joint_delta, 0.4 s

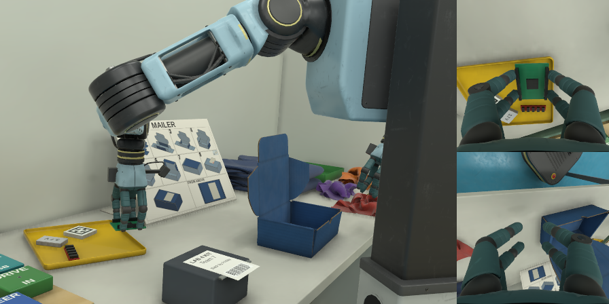R joints 39 62 -60 101 90 -66 -104, 428 -221 123, -3 43 -90, -66 67 35, 30, tips 19 -23 131, 19 23 131, -19 23 131, -19 -23 131. L joints -19 60 2 103 57 -80 21, 352 444 71, 1 1 -100, -98 -18 -1, 44, tips 19 29 131, 19 -32 131, -19 -30 131, -19 30 131. Torso joints 791. Base. Camera -676 522 392, 95 -28 -15, -27 -96 6

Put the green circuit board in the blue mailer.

R500500500500500500500501t500500500i500500500m500500500r500500500 L460502444705433453577485t500486497i500521496m500521495r500480495 B500500500
